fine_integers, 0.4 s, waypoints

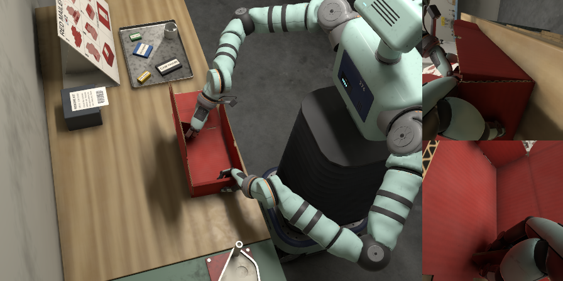R 571 -97 19, 24 -17 -95, 62 78 2, 0, tips 11 36 103, 18 45 104, 4 51 104. L 533 127 31, 58 -5 -82, 2 100 -5, 3, tips 10 -37 104, 17 -52 105, 3 -53 104. Base. Camera 798 652 1216, -20 -50 -85, -96 28 6
57135,-9744,1935,9471,26874,-1198,0,1086,3564,10307,1815,4532,10378,385,5050,10373,53346,12696,3104,40,25263,-739,350,1028,-3655,10400,1707,-5202,10452,332,-5326,10371,0,0,0

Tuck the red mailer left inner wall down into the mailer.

57281,-9885,1688,9474,26878,-1273,0,1188,4361,10009,1748,3989,10167,387,4927,10349,53217,12519,1798,212,25128,-982,0,1771,-6949,8396,1697,-3489,9647,363,-4648,10149,-13,11,1
